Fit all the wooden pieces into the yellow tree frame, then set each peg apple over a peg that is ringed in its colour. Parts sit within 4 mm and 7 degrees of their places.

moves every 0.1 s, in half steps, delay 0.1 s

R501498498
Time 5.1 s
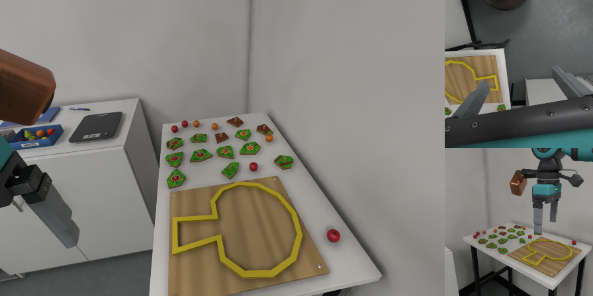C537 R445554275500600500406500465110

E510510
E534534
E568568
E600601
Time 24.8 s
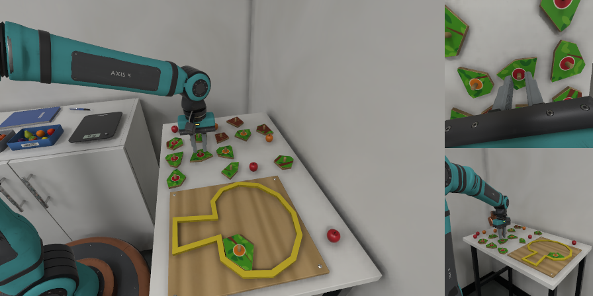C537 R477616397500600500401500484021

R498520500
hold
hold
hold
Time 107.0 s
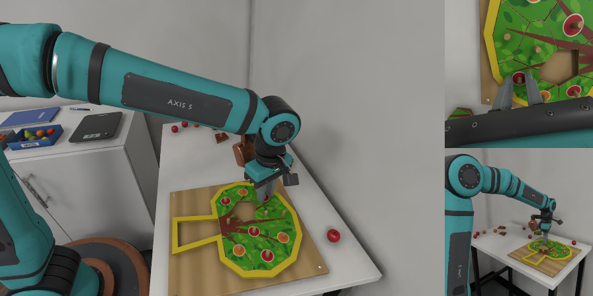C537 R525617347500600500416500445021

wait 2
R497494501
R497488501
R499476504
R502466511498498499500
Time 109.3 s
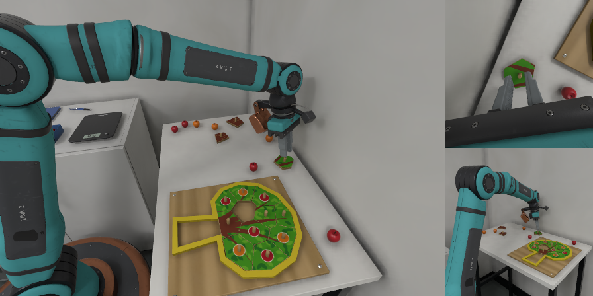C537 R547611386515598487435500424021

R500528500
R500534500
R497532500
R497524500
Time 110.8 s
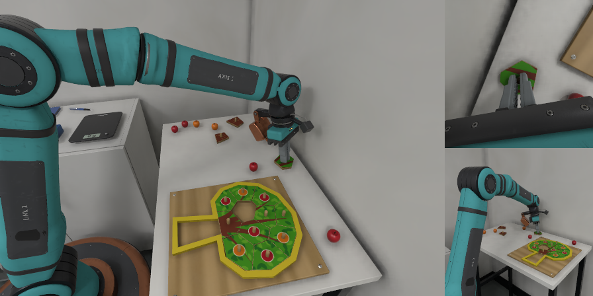C537 R547619386515598487435500424006

R487450485500498500500
R471434464500496500500
R446440431500494500500
R422458399500492500500
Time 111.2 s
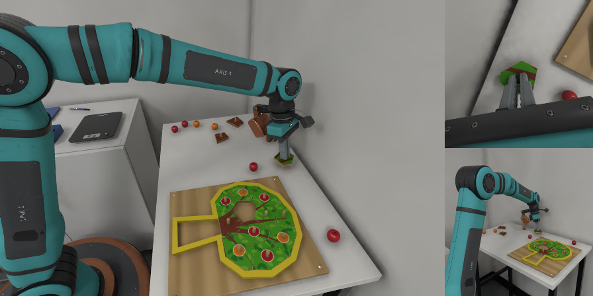C537 R546613384515598487435500424006

R402478373500490500500
R393488358500488500500
R387494353500488500500
R386496353498488501500
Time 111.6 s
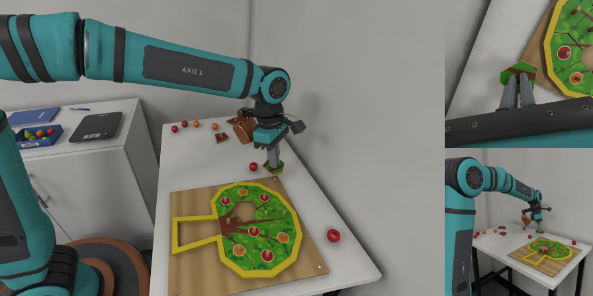C537 R532608365516598488440500420006

R394500365498488501500
R408506384498490501500
R434518417
R459528448498496501500
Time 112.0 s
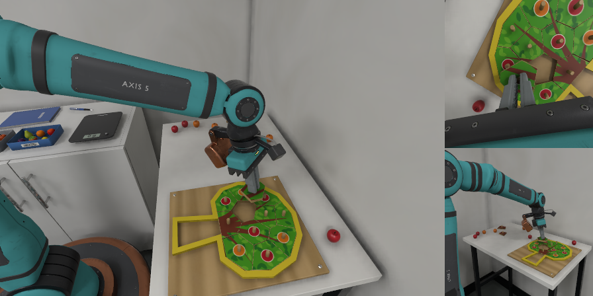C537 R515608343517598490445501416006

R479530475
R491522489
R495512496
hold
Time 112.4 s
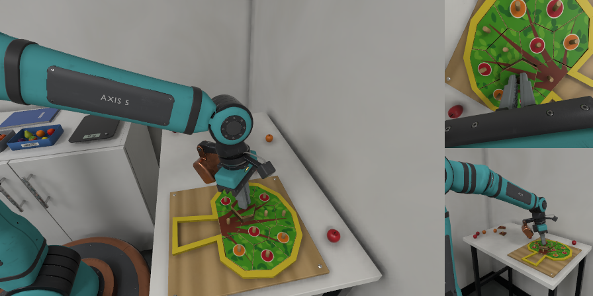C537 R510613337516598489447500415006

hold
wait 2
R500498500
R500500500
R500504500
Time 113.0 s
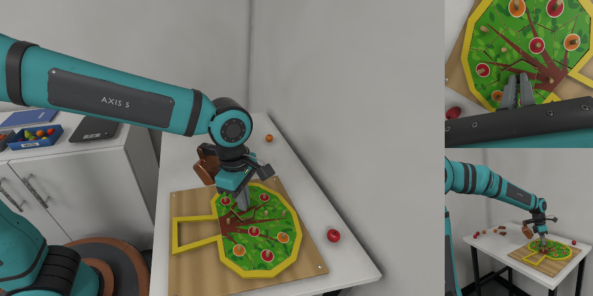C537 R510613336516598489447500415006

R500506500
R498508501
R498508501
R497508499
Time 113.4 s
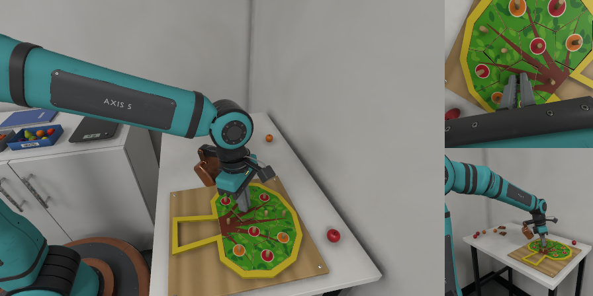C537 R511615337516598489447500415006

R497508499
hold
hold
hold
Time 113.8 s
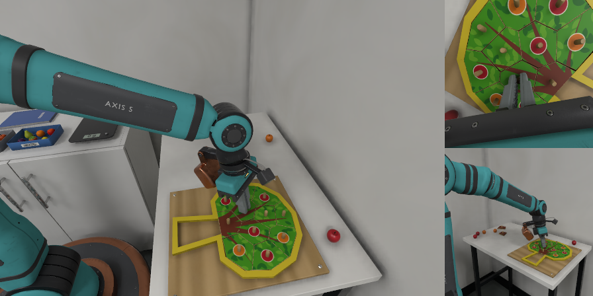C537 R510616336516598489447500415006

hold
R498498501500500500515
R498496501
hold
hold
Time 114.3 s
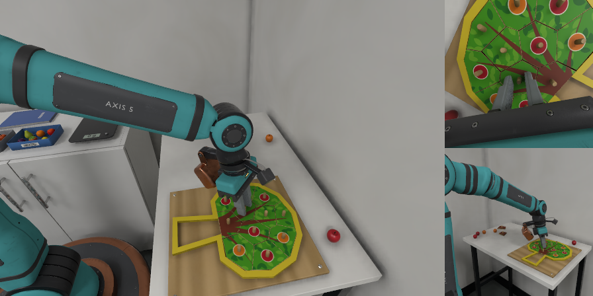C537 R510616337516598489447500415021

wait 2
R497492499
R498484501
R495472508
R493464523
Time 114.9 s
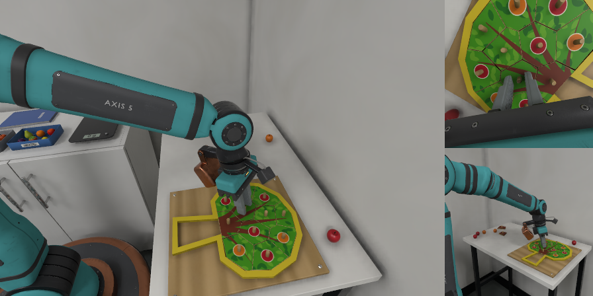C537 R510615337516598489447500415021

R485466559501502502500
R479476598503502505500
R473488638505502508500
R468496665506502510500
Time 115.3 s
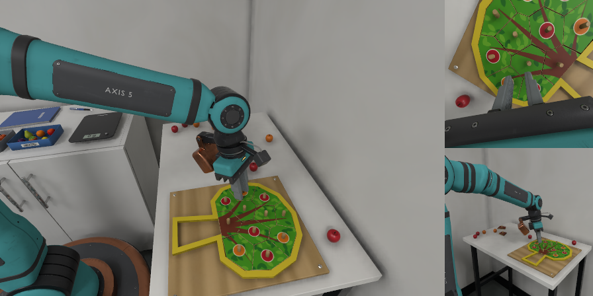C537 R508611347515598490446499416021

R464498680508502509500
R461498687508502509500
R460500688509502511500
R462500690509502511500
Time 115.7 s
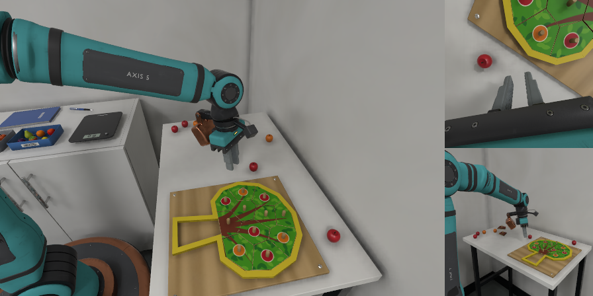C537 R503610375510599493445499417021

R463502690509502511500
R463502686509504511500
R466502675509504511500
R469504654507502510500
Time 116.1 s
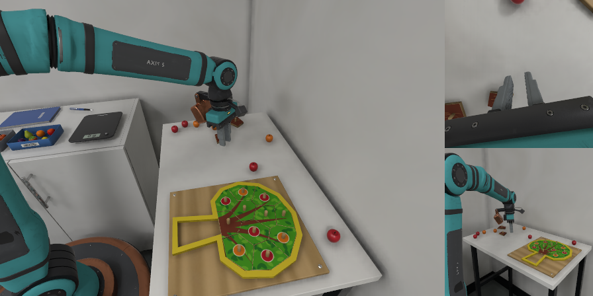C537 R498611405504600497443500418021

R476504614
R483502573505500504500
R491500536
hold
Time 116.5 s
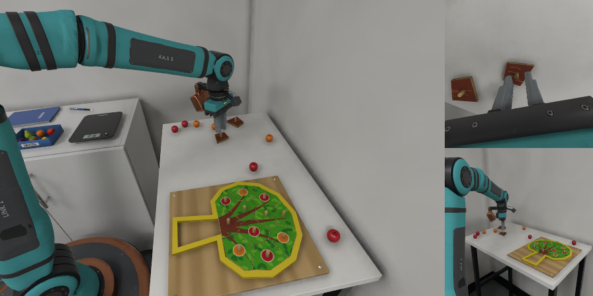C537 R494612423501600499443499418021

R498498504501500502500
hold
R500498500
hold
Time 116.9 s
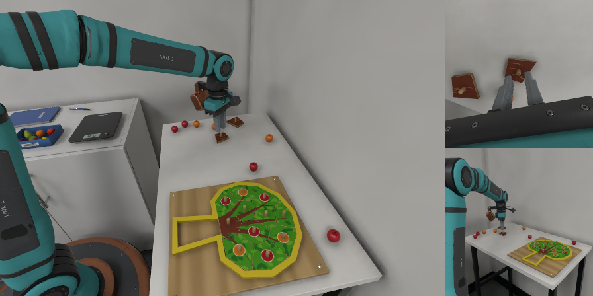C537 R494612424500600500443500418021

R502504499
R502512499
R502522499
R501532497
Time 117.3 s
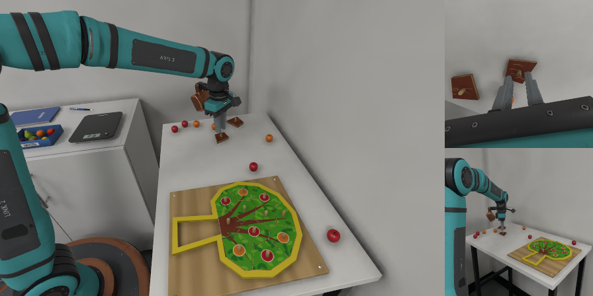C537 R494613424500600500443500418021

R499534498
R499530498
R499520498
hold
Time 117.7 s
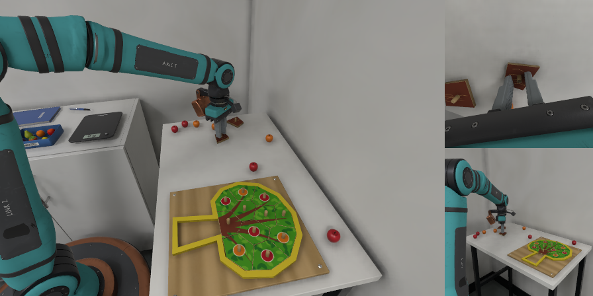C537 R494618424500600499443499418021

hold
hold
R499498498500500500478
hold
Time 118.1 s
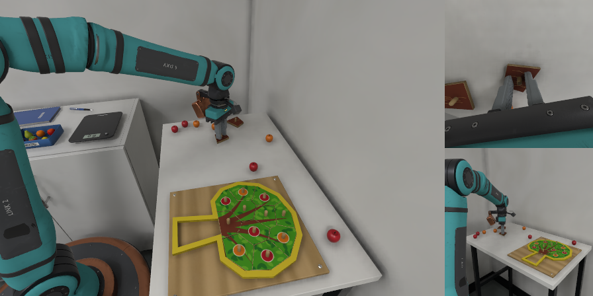C537 R494619424500600500443500418021

hold
hold
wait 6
R500488497
R499476496
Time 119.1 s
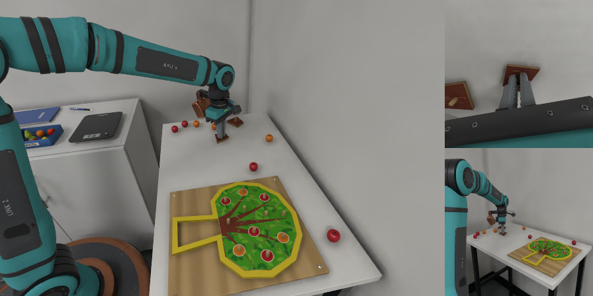C537 R494619424500600499443499418006

R499452481502502499500
R496436459502504499500
R493440420500506500500
R490456382500510500500
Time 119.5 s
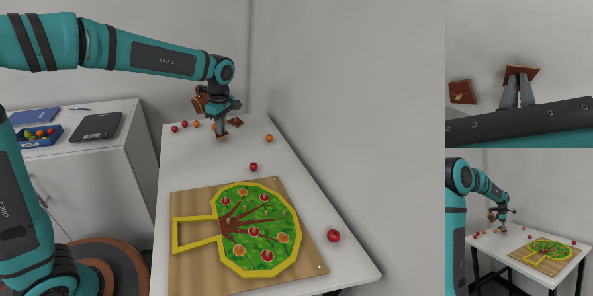C537 R494612420500600500442500419006

R489476351500512500500
R488488332500514500500
R486494324497516500500
R486496319497516500500
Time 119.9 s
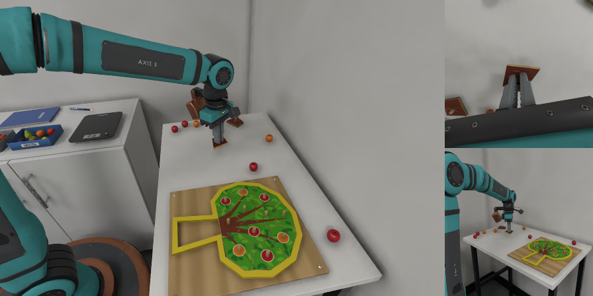C537 R493608397500600501437501423006

R485498317497516500500
R485498316497516500500
R486498318497516500500
R484498319497516500500
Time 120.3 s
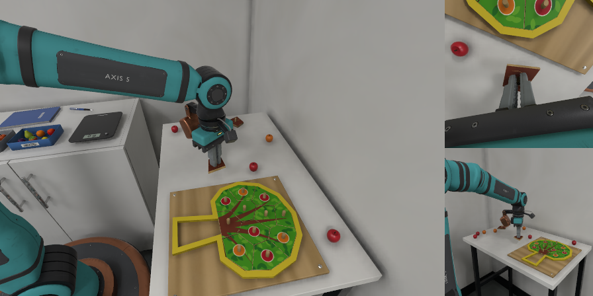C537 R491608368500600501430500428006

R483500319497516500500
R485500322497516500500
R486502338497514500500
R488506362497512500500
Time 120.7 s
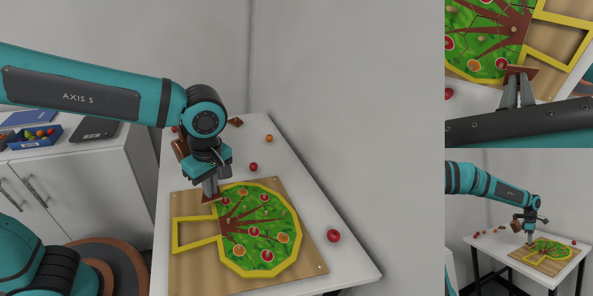C537 R489608340500600501424500435006

R490518403
R494528441
R497530472
R499524489
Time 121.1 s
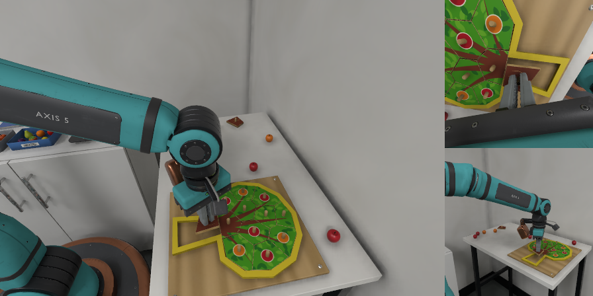C537 R488611324500600500421500438006

hold
hold
R497500500
hold
hold
